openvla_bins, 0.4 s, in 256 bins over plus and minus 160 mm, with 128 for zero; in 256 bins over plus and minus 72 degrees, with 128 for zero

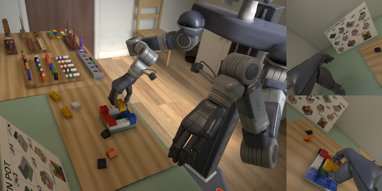R -100 34 1013, -13 83 55, -87 17 -46, 26, tips 15 28 124, 24 68 125, 6 69 125, -10 41 57, -22 41 52. L 117 131 607, -12 82 55, 74 -30 60, 96, tips 15 12 123, 21 -106 124, 4 -106 125, -13 -107 122, -28 -104 102. Base. Camera 718, 12 -82 -55

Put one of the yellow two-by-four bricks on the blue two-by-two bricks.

149 130 145 128 128 128 28 127 125 129 128 129 128 128 130 129 127 129 127 128 128 128 128 128 128 128 128 128 255 128 128 128 128 128 128 128 128 128 128 128 128 128 128 128 128 128 128
